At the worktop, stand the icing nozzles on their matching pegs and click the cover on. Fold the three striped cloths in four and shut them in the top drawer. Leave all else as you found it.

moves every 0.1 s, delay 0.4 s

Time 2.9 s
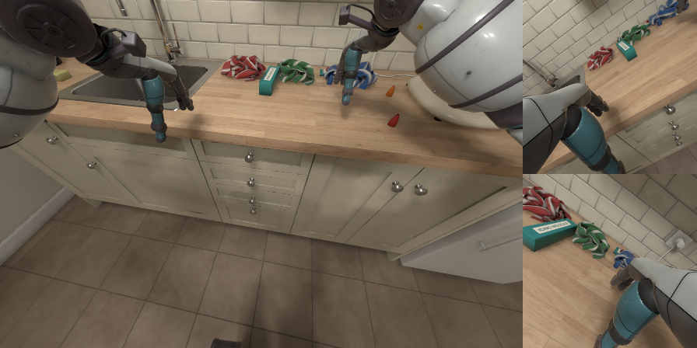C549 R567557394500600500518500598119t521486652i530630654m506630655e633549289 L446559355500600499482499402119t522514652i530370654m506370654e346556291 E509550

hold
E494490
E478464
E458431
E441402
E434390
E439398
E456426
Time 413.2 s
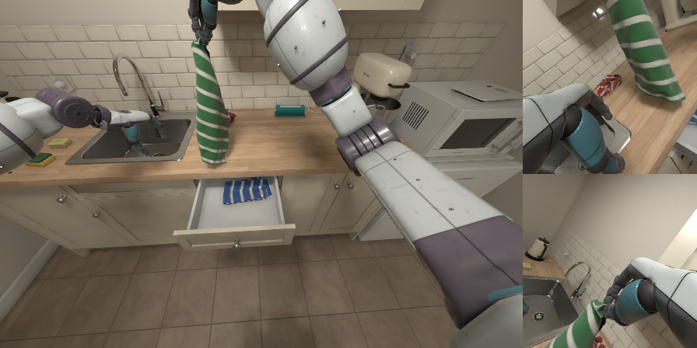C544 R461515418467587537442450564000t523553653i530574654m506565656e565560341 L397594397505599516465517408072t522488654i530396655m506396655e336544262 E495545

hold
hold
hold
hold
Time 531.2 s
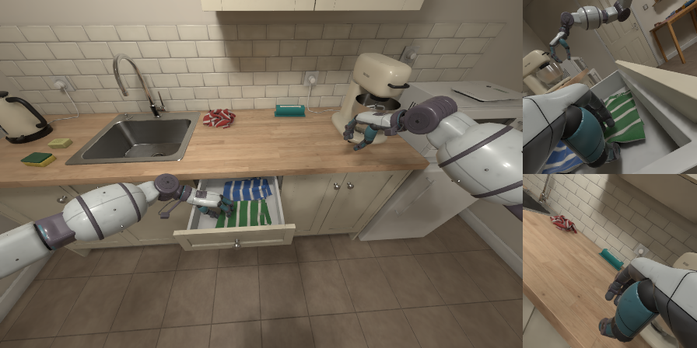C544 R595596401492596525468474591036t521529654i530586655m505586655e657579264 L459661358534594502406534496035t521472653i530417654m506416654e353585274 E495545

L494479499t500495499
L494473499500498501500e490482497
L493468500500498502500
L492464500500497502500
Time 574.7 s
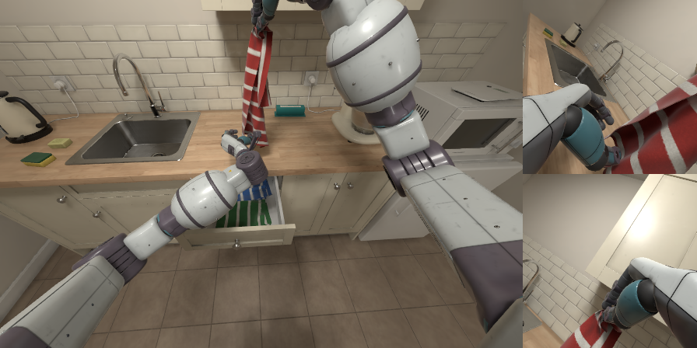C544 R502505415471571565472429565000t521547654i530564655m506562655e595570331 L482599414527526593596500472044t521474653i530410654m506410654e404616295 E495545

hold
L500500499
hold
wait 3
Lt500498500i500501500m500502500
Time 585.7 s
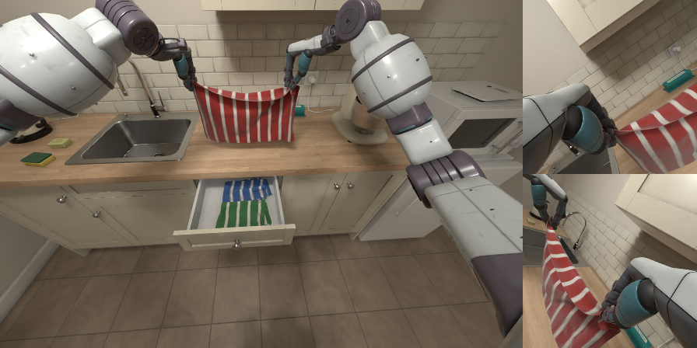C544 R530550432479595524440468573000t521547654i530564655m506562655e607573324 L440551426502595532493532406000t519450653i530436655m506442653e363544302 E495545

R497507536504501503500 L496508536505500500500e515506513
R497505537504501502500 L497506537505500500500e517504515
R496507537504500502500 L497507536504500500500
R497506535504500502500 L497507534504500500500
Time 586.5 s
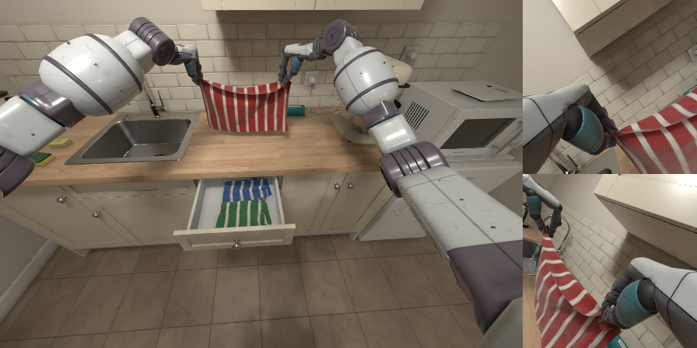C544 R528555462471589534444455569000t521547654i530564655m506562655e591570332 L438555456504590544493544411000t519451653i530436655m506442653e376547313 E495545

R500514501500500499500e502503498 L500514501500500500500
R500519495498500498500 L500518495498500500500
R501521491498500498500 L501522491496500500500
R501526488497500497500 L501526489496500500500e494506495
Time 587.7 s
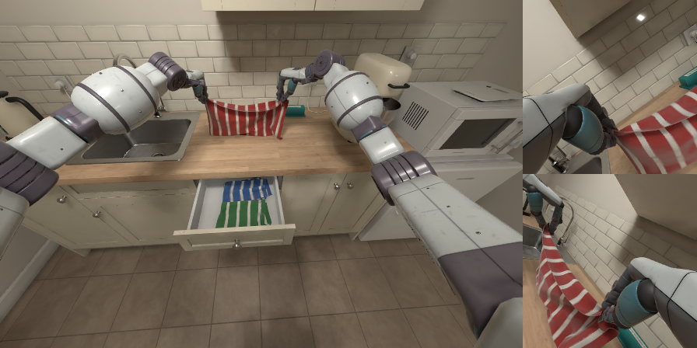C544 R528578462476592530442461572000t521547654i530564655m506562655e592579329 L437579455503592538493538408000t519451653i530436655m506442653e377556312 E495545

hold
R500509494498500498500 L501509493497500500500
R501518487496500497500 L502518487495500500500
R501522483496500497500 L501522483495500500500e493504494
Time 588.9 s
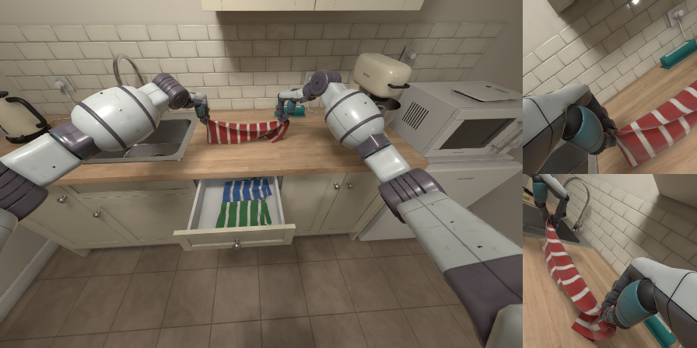C544 R529596446485597519439476575000t521547654i530564655m506562655e599588322 L438597440501597524493524403000t519450653i530436655m506442653e371561306 E495545

R502515478497500497500 L502515478495500500500e491501492
R501514477496500498500e513505490 L503514477495500500500e491500492
R502513477496500498500 L502512477496500500500
R502510476497499498500 L501510476497500500500
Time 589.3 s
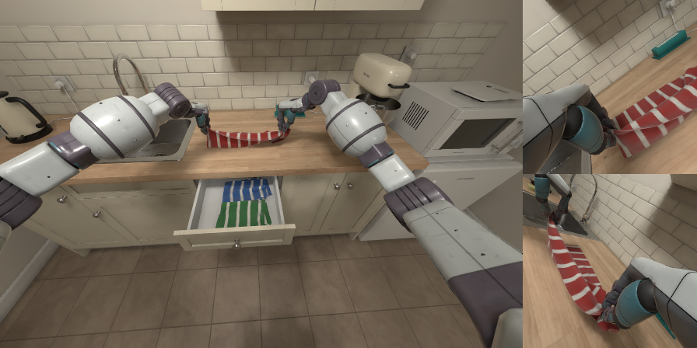C544 R530604438489598514438482577000t521547654i530564655m506562655e603592317 L439604431501598518493518402000t519450653i530436655m506442653e368564303 E495545

R502512474497499498500 L502512475497500500500
R502510474498500498500 L502510474497500500500
R502509474498500499500 L503509474497500500500
R503508474498500499500 L503508474497500500500e490499489
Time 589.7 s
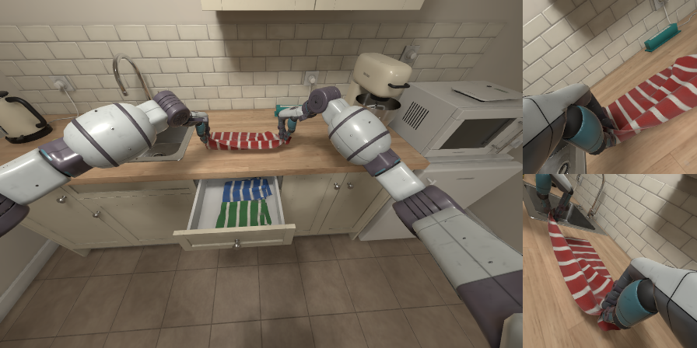C544 R530609427492599510438487577000t521547654i530564655m506562655e609594312 L440610421501599513493513401000t519450653i530436655m506442653e364565298 E495545

R502507475497500498500 L502507475497501500500
R502506476497500498500 L502505476497501500500
R502504477497500498500 L502505477496500500500
R502503478 L502504478
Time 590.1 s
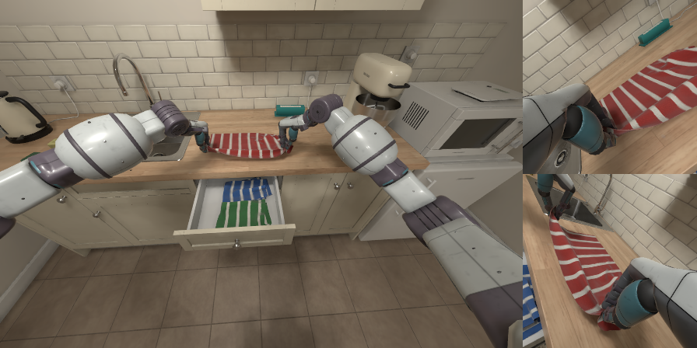C544 R531613416494600508437490577000t521547654i530564655m506562655e615598306 L440614410501600509493509401000t519450653i530436655m506442653e360566293 E495545

R502503479498500499500 L502503479497500500500
R502503480497499499500 L501502480497500501500
R501501481497499498500 L502501481497500501500
R501502482498500498500 L502502483497500500500e495496495
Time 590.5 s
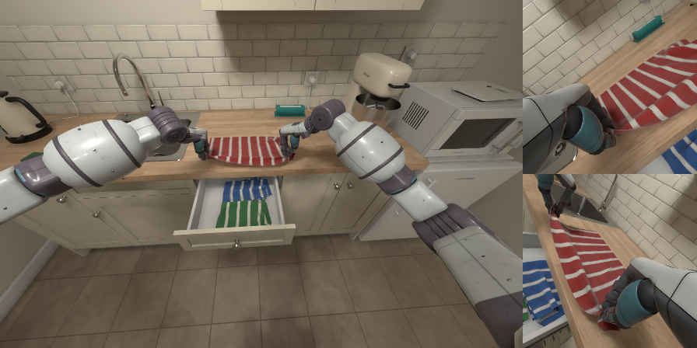C544 R532615407496600505437494578000t521547654i530564655m506562655e618599303 L441615401501600506493506400000t519450653i530436655m506442653e357566290 E495545

R501502484498500499500 L501502485497500500500e495495495
R501501488498500499500 L501500489
R501499492 L501500492498500500500
L501501496
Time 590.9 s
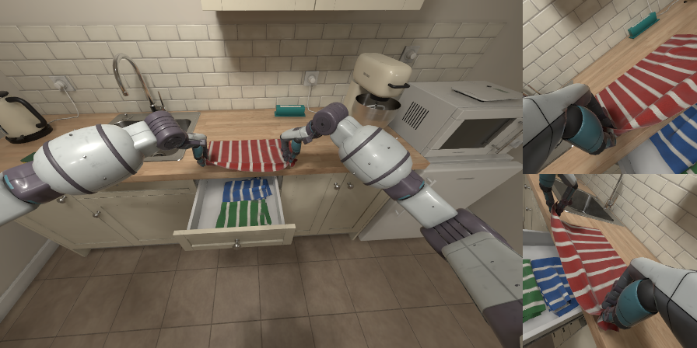C544 R532616398499600502437498578000t521547654i530564655m506562655e622599298 L442616391500600502493502400000t519450653i530436655m506442653e354566286 E495545

L500500499
hold
hold
hold
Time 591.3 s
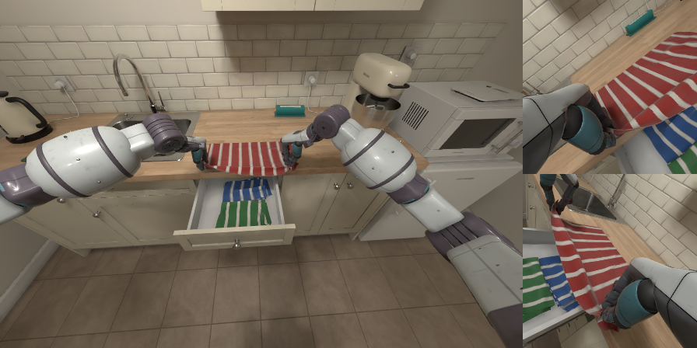C544 R533616394500600500437500578000t521547654i530564655m506562655e624599297 L442617388500600500493500400000t519450653i530436655m506442653e353565285 E495545

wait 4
Rt502516495i499491496m500498498 Lt503487496i499510497m500500499
Rt501503498i500504500m500508500 Lt502500498i500495500m500489501
Rt501489499i500516500m500514499 Lt502514500i500484500m499479502
Rt501482499i500520500m500521500 Lt502519500i499484499m499477502
Rt500481500i500519499m500518500 Lt502518500i499479498m500483500
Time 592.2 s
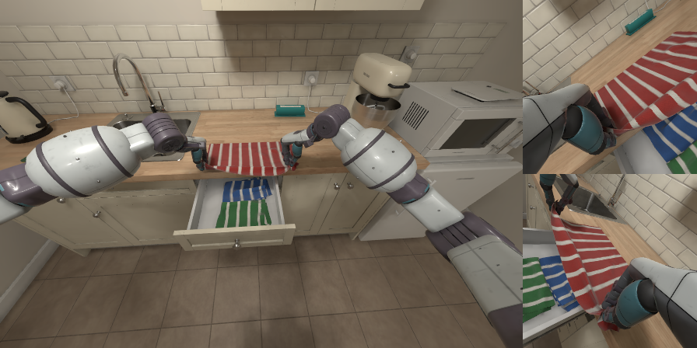C544 R533616394500600500437500578000t521547654i530564655m506562655e624599297 L442617388500600499493499400000t519450653i530436655m506442653e353565285 E495545

Rt500490500i500509499 Lt500509500i500488499m501491500
Ri500502499m500504500 Li500494500
Ri500499500
hold
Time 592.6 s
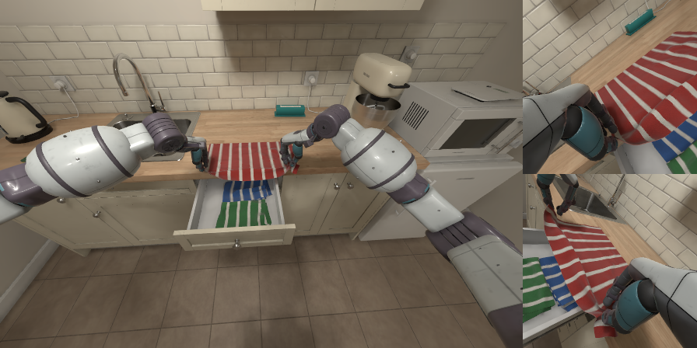C544 R533616394500600500437500578022t522537653i530581655m506579654e624599297 L442617388500600499493499400021t521464653i530424655m505421655e353565285 E495545

hold
hold
R501495500500501500500t500499500i500501500m500501500 L499495500
R502490499500502499500t500495500i500505500m500505500 L498489499t500504500i500496500m500496500
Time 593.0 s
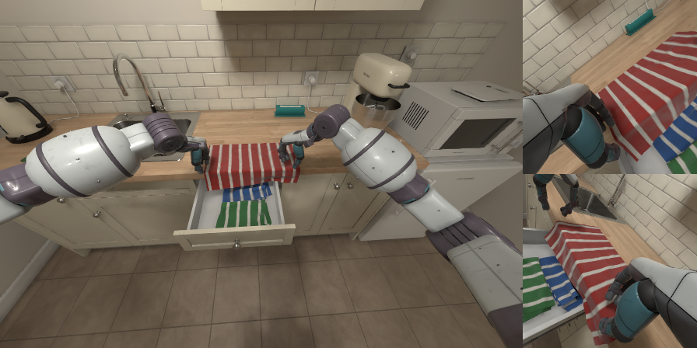C544 R533616394500600500437500578035t522530653i530586654m506586654e624599297 L442617388500600499493499400034t521470653i530415654m506415655e353565285 E495545

R502485499500503499500t500492500i500508500m500508500 L498484499t500507500i500493500m500492500
R501483500500504500500i500507500m500507500 L498484499501500499500t500508500i500492500m500491500
R500485502500508500500t500495500 L500486501501499499500m500494500
R499489504500513500500i500502500 L502489504500498500500i500497500
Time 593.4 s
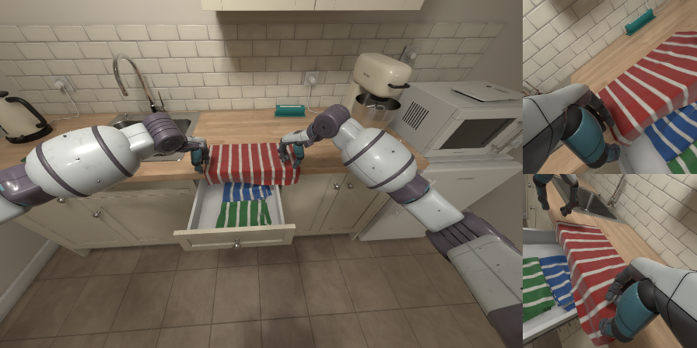C544 R533615394500600500438500578035t522530653i530586655m506586654e624598297 L442615388500600499493499400034t521470653i530415654m506415655e352564285 E495545

R497492508500516499500 L506491510499497500500
R495493512500517499500 L508493515500497500500
R493494515500516500500 L510495519500497500500
R493497516500514500500 L511497519500497500500e514498519
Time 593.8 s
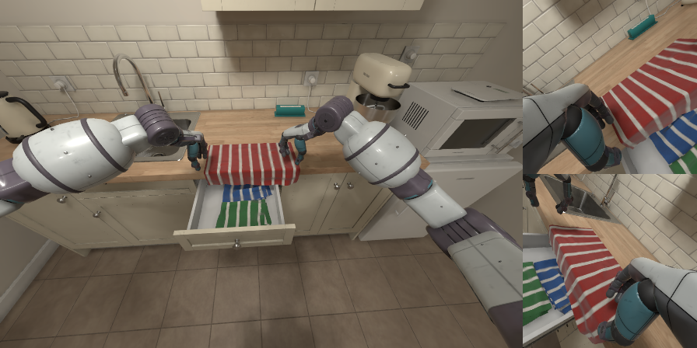C544 R533609394500600500445500584051t521522653i530593655m506594654e623597300 L441609388501600501494501400051t521477653i530407655m506406655e352563286 E495545

R494498514500511499500 L511497516
R495499510500508499500 L508498512501499501500
R497499505 L504499507
R499500501
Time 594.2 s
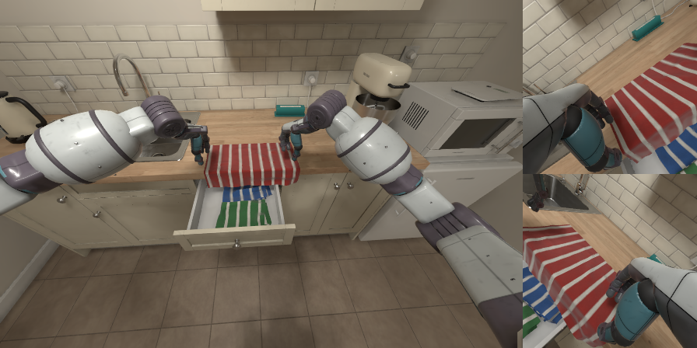C544 R531606399499600500467500594052t521522653i530594655m506594654e617598305 L445606394501600500498500400052t521478653i530406655m506406655e358562292 E495545

R500500500501500500500 L500500500500500500500
hold
R500500500
hold
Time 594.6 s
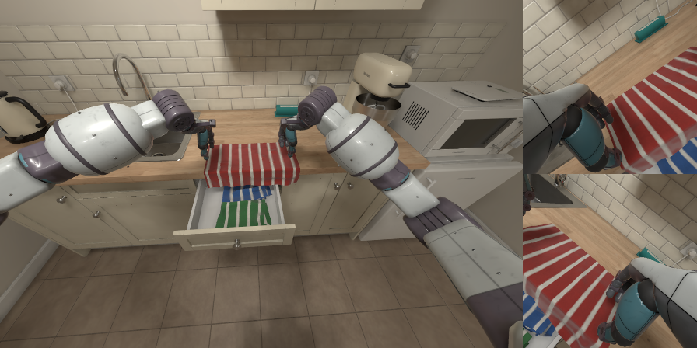C544 R530605403500600499476501597052t521522653i530594655m506594654e613597307 L448606398500600500500500400052t521478653i530406655m506406655e360562295 E495545

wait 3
R500505503500501500500 L503505502
R500510507500503500500 L505511505
R500516510500504500500 L508517508
R499518512500504500500 L510519509
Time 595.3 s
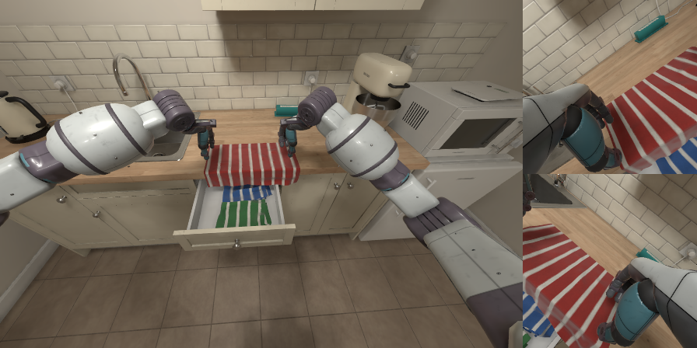C544 R530605403500600500476500597052t521522653i530594655m506594654e614598307 L448606398500600500500500400052t521478653i530406655m506406655e360562296 E495545

R499519511501504500500e495504500 L510520508
R500518509501504500500 L508519507
R500516506501504500500 L506516505500499500500
R500515504500504500500 L505515504
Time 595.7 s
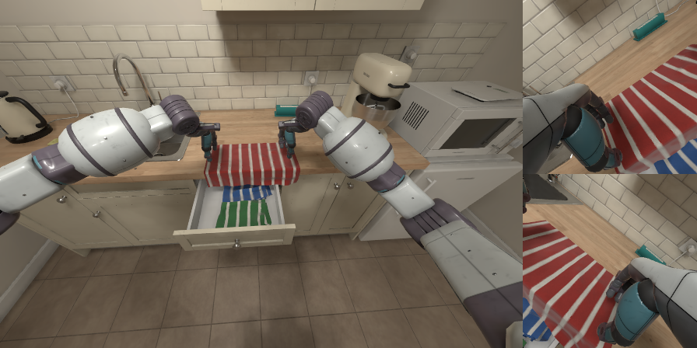C544 R530611407500600500481500598052t521522653i530594655m506594654e611600307 L451612401500600500500500400052t521478653i530406655m506406655e364565298 E495545

R500513503 L503513503
R499513503501502500500 L502513502e501503500
R499512502 L502512502
R500511501500501500500 L501511501
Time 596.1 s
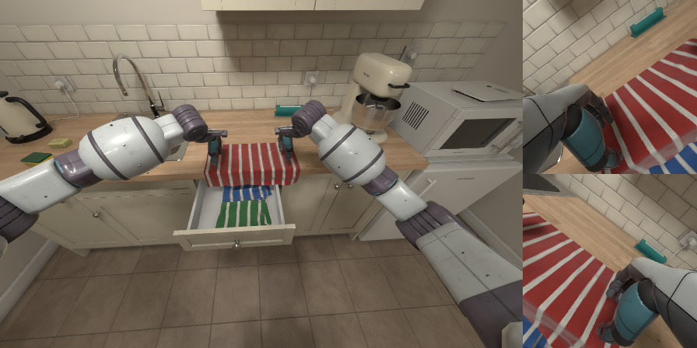C544 R530618410500600500486500599052t521522653i530594655m506594654e610602306 L454619403500600499500499400052t521478653i530406655m506406655e367569300 E495545

R500509501500501500500 L501510501
R500508501500501500500 L501508501
R500505500 L501505501
R500504500500501499500 L500503500
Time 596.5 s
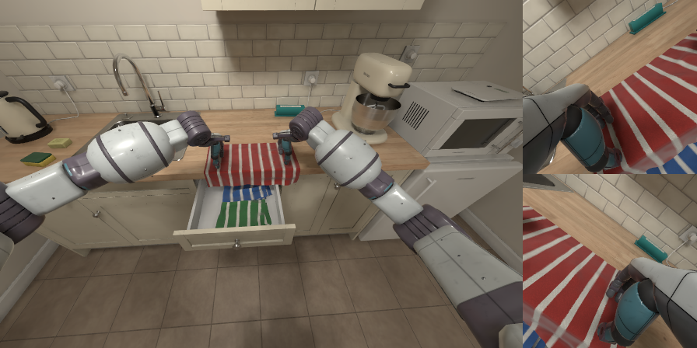C544 R530622411500600501488499599052t521522653i530594655m506594654e609603305 L455623404500600500500500400052t521478653i530406655m506406655e368570300 E495545

R500504500
hold
Lt500501500
hold
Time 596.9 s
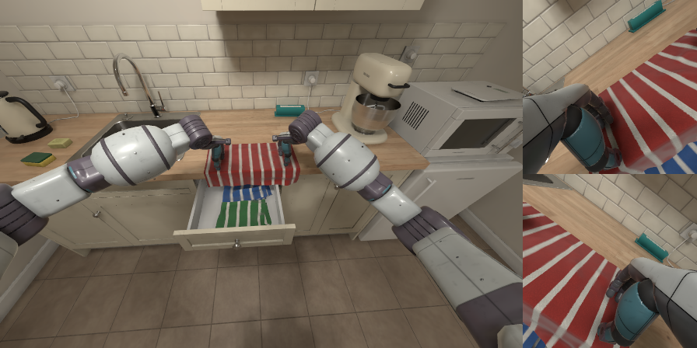C544 R529625411500600501490499599052t521522653i530594654m506594654e608605305 L455626405500600500500500400052t521478653i530406654m506406655e369572300 E495545

Rt500502500i500499500m500499500 Lt500498500i500501500m500502499
Rt500505500i500495500m500496500 Lt500496500i500505500m500505500
hold
Rm500496500 Lt500496500m500504500
Rt500504500i500496500m500496500 L500503501t500496500i500505500m500505500
Ri500496500m500496500 Lm500505500
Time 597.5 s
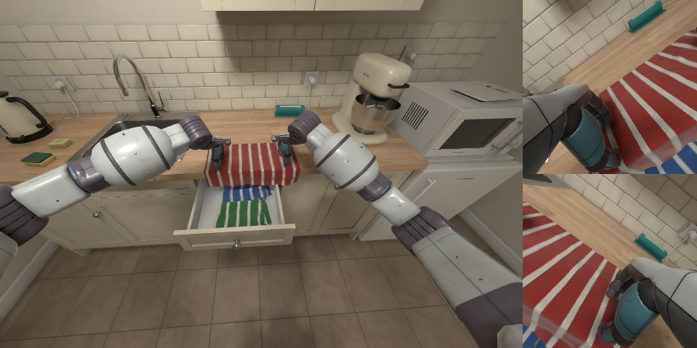C544 R529625411500600501490499600050t521523653i530593654m506593654e608605305 L455626405500600500500500400050t521477653i530407654m506407654e369572300 E495545

Rt500504500i500496500m500496500 Lt501496500i500505500m500505500
Rt500504500i500496500m500496500 Lt501495500i500505500m500505500
Rt500504500i500496500m500496500 Lt501495500m500505500
Rt500504500i500496500m500496500 Li500505500m500505500
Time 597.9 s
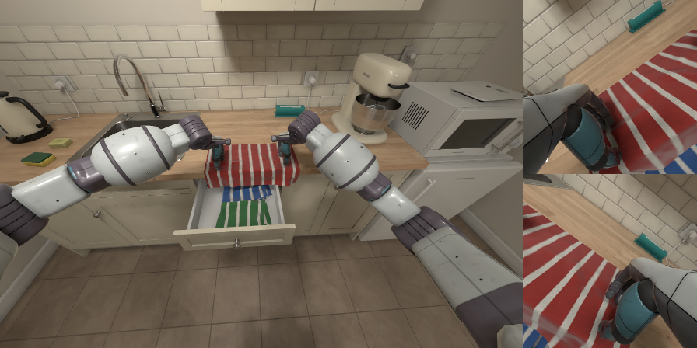C544 R529625411500600501490499600041t521527653i530588654m506588654e608605305 L455626405500600500500500400042t521475653i530412654m506413654e369572301 E495545

Rt500504500i500496500m500496500 Lt500495500i500505500m500505500
Rt500505500i500496500m500496500 Lt500495500i500505500m500505500
Rt500505500i500496500m500496500 Lt500495500i500505500m500505500
Rt500505500i500496500m500496500 Lt500495500i500505500m500505500
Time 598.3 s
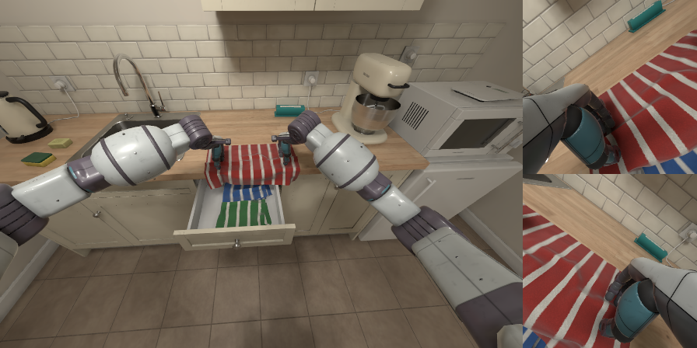C544 R529625411500600501490499600034t521529653i530585654m506583654e608605305 L455626405500600500500500400034t521472653i530417655m506419655e369572301 E495545

Rt500505500i500496500m500496500 Lt500494500i500505500m500505500
Rt500505500i500495500m500496500 Lt500494500i500505500m500505500
Rt501506500i500495500m500496500 Lt500494500i500505500m500505500
R501504501500500500500t501506500i500495500m500496500 Lt500494500i500505500m500505500
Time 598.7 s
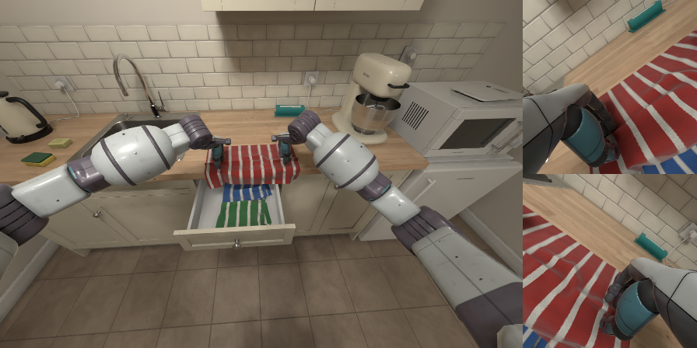C544 R529625411500600501490499600025t521534653i530580654m506578654e608605306 L455626405500600500500500400023t521467653i530423655m506425655e369572301 E495545

Rt501506500i500495500m500496500 Lt500493500i500506500m500505500
Rt500507499i500495500m500496500 Lt500493500i500506500m500505500
Rt500507499i500495500m500495500 Lt500492500i500506500m500506500
Rt500507499i500495500m500495500 Lt501491499i500507499
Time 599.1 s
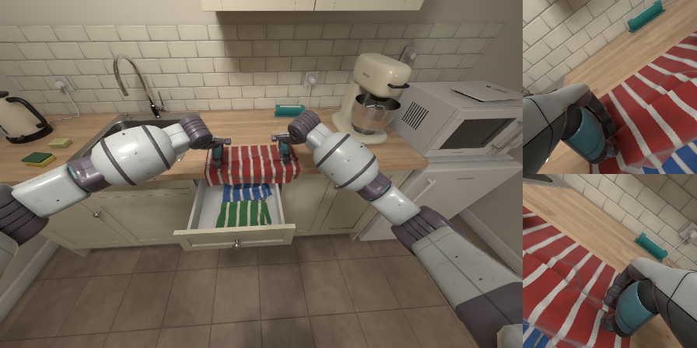C544 R529625411500600500490500600016t521537654i530575655m506574654e608605306 L455626405500600500500500400013t521463654i530428655m506431655e369572301 E495545

Ri500495500m500495500 Lt501490499m500504500
R500504501t500504500i500494500m500495500 Lt501490499
Rt500504500i500494499m500495500 Lt501490497i500505498m500503498
Rt500505500i500494499m500495500 Lt501484495i500509497m500505497
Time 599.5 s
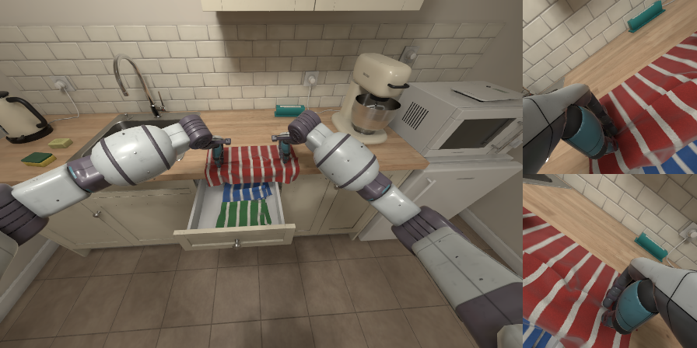C544 R530625411500600501490500600003t521544653i530569655m506568654e608605305 L455626405500600500500500400000t521457654i530436655m506437655e369572301 E495545

Rt500502500i500496499m500499500 Lt502480493i499513495m501506496
Rt501508498i500492498m500498499
Rt501515496i499488496m500495498
Rt502519494i499487495m500494497 Lm500505498
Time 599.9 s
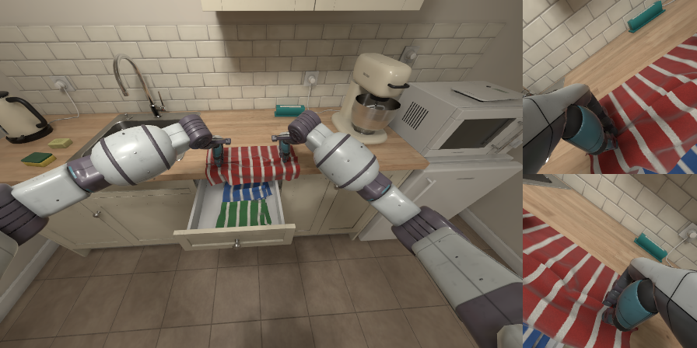C544 R529625411500600501490499600000t521546654i530565656m506563655e608605305 L455626405500600500500500400000t521455654i530436655m506439655e369572301 E495545

hold
Rm501494497
Rm501495498
hold
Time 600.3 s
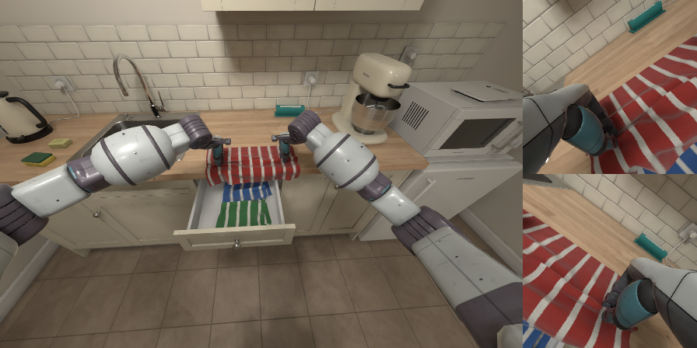C544 R529625411500600501490499600000t521546654i530564655m506562655e608605305 L455626405500600500500500400000t521454654i529437655m506439654e369572301 E495545

hold
hold
hold
hold
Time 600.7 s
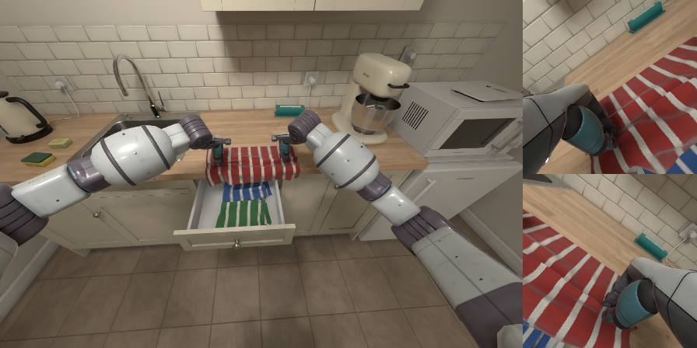C544 R529625411500600501490499600000t521547654i530564655m506561654e608605305 L455626405500600500500500400000t521454654i529437655m506440654e369572301 E495545

R500502501 L499501501
R500498501 L499497501
R500493501 L499492501
R500487500 L499487501500501500500
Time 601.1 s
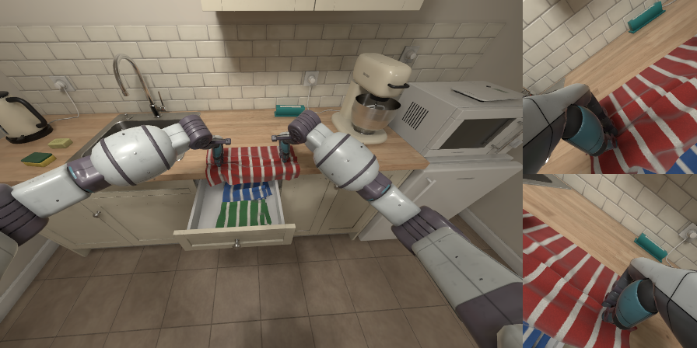C544 R529625411500600501490499600000t521547654i530564655m506561654e608605305 L455626405500600500500500400000t521454654i529437655m506440654e368572301 E495545

R500483500499499500500 L500483500
R500483500 L500482499e498489502
R500482500 L500481500
R500480500 L500480501
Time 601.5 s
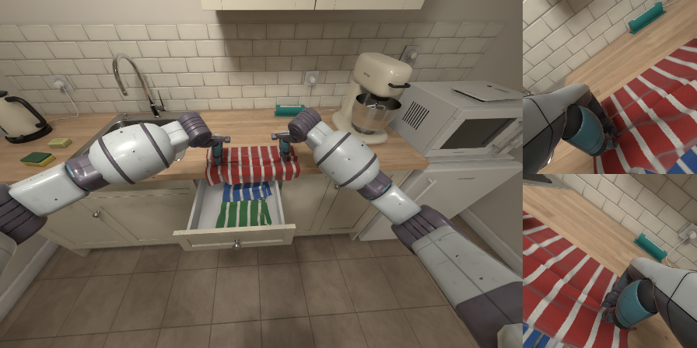C544 R529622411500600501490499600000t521547654i530564655m506560654e608604306 L455622405500600500500500400000t521454654i529437655m506441654e368571300 E495545

R500478500e501489507 L500479500
R500478499e501488507 L500477499
R500476499e500489508 L499475499
R500476499 L500476499
